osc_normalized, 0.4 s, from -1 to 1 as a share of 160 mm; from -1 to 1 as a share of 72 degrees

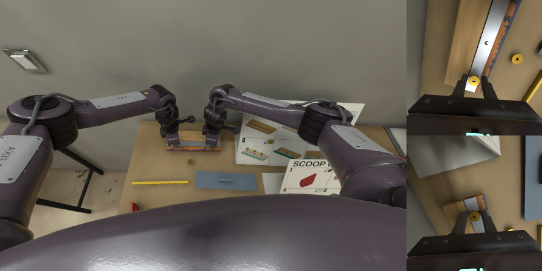R 480 -103 882, 0 0 -100, -94 34 0, 35. L 506 65 881, 0 0 -100, -100 -7 0, 34. Base. Head -8 60. Camera 123 -10 1585, 49 -7 -87, -14 -99 0

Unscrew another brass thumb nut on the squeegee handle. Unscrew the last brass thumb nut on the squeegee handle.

[-0.003, -0.003, 0.002, 0.000, 0.001, -0.461, 0.77, -0.003, 0.002, -0.001, -0.006, 0.000, -0.451, 0.76, 0.000, 0.000, 0.000, 0.000, 0.000]
